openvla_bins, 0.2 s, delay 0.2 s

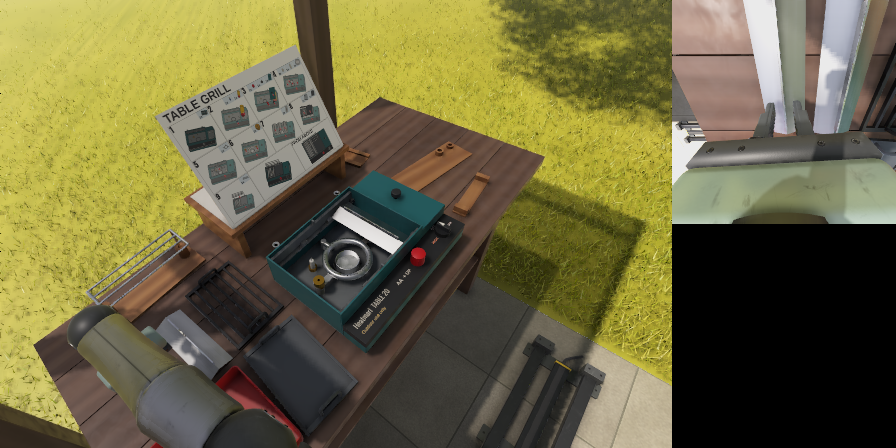R -365 316 738, 7 66 75, 59 -63 50, 25. Base. Camera 775, -7 -66 -75

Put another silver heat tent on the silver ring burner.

128 129 129 128 128 128 58 128 128 128
